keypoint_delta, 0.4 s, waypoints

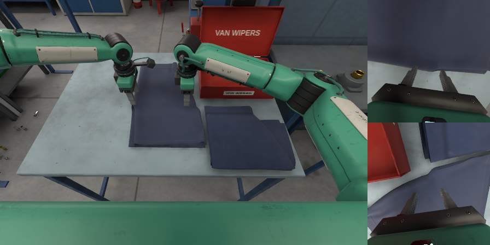R 12 511 481, 0 100 -1, 0 -1 -100, 60. L -201 508 486, 0 100 1, 0 1 -100, 60. Base. Head 0 55. Camera 569, 0 82 57, 100 0 0

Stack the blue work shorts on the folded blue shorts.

R477500522499499500499500500 L478500522499500501499500501 B479479500
